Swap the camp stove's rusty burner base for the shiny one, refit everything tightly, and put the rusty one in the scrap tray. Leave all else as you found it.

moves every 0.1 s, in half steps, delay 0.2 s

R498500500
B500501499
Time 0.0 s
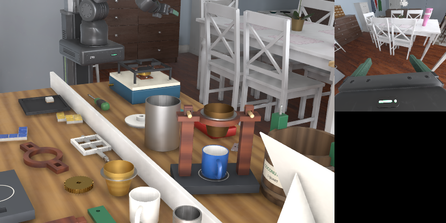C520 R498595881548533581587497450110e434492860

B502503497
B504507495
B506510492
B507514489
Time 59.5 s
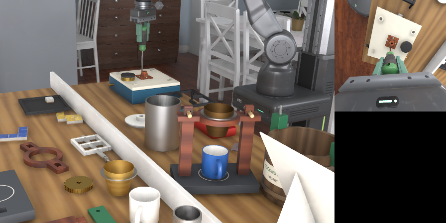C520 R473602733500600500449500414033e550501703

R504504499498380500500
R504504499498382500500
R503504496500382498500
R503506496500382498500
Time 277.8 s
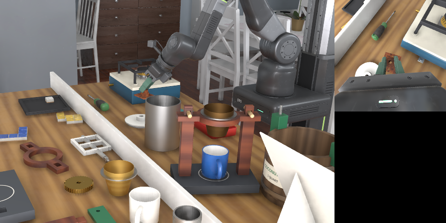C520 R480633669445579526542500591021e547505670

R605492435498472498500
R605494435498472498500
R605494433500472500500
R605494433500472500500
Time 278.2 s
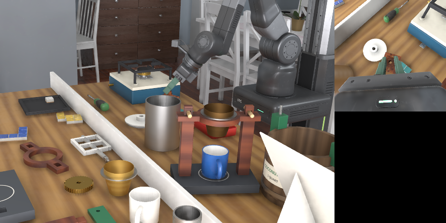C520 R499631657442580515525500597021e560499668

R605492433500472500500
R603494437498472502500
R589500445498476502500
R571510456500480502500
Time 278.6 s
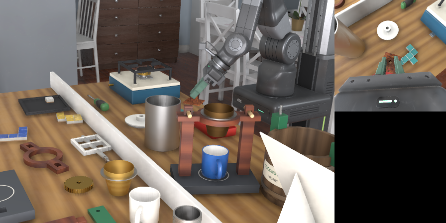C520 R524629641440580502502499600021e572495662

R541524473500488500500
R518534489
R502524498
hold
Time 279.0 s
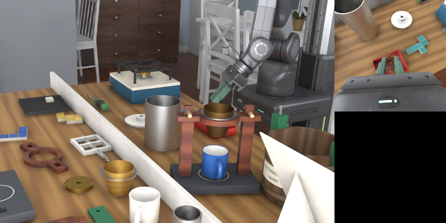C520 R539630631439579493488500599021e578496654

hold
hold
hold
hold
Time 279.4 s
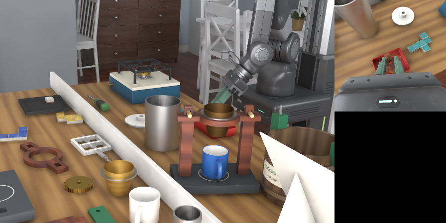C520 R540634631439579492487500599021e575499651

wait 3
R500518500
R502536500
R502546498
R502548498
R502542500
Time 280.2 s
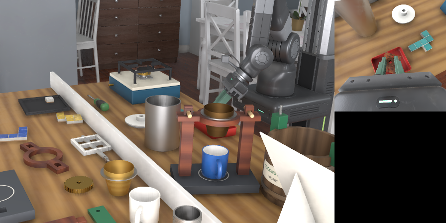C520 R540638631439579492487500599021e571502647

R500534502
R500526502
R500518502
R502508500
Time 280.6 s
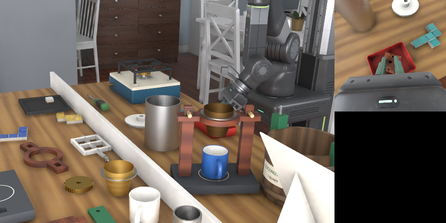C520 R540647630439579492487500599021e563511638

hold
hold
hold
hold
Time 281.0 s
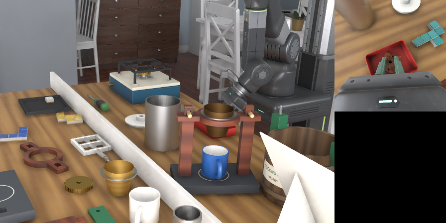C520 R540650630439579492487500599021e561514635

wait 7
R500500502500500500514
hold
hold
hold
hold
hold
R502498500
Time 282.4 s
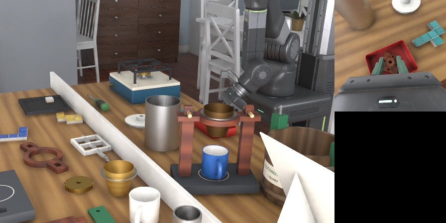C520 R540650630439579492487500599035e561514635

hold
hold
R500496502
R502476502
R506452503500500500507
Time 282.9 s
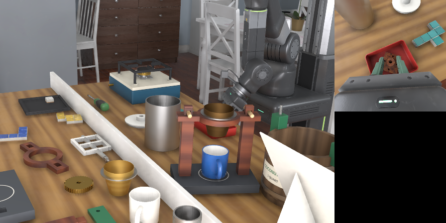C520 R540650630439579492487500599035e561514635

R508428503
R508412503500500500517
R504402503
R500400502500500502511
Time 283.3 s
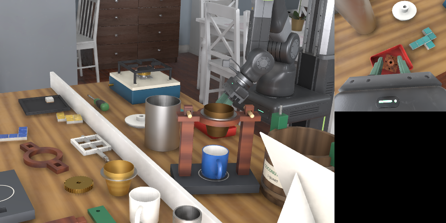C520 R541641630439579492487500599041e570504644

R496408501
R496420501500500500507
R496440501
R496458501
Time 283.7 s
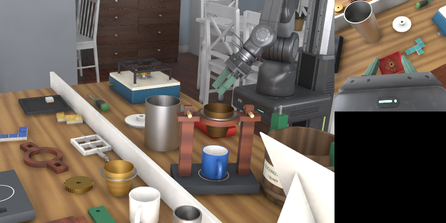C520 R541618630439579492487500599070e590490666

R496478499
hold
hold
hold
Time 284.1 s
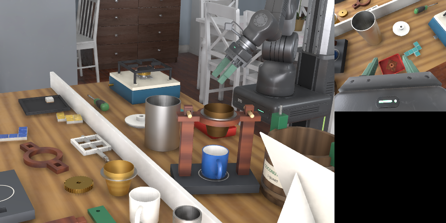C520 R540610630439579492487500599070e598487677

hold
hold
hold
hold
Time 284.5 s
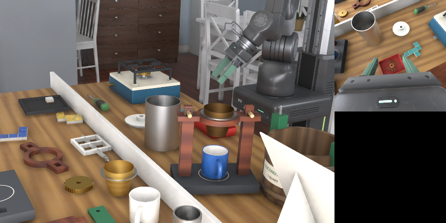C520 R540610630439579492487500599070e598487677

hold
hold
hold
hold
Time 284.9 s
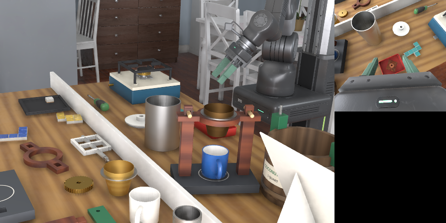C520 R540610630439579492487500599070e598487677

done
